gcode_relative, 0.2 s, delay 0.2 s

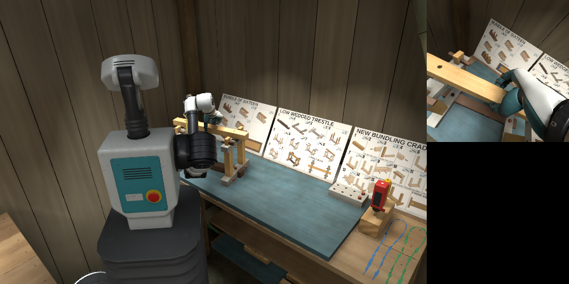R 612 -199 271, 14 22 -97, 83 -56 -1, 34, tips 15 22 124, 24 71 125, 6 71 125, -10 43 56, -22 42 51. Base. Camera -856 -235 960, 88 1 -47, -2 -100 -7

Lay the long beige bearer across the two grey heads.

G91 G1 X0.5 Y-0.1 Z-5.2 A0.0 B0.0 C0.0 S18.7
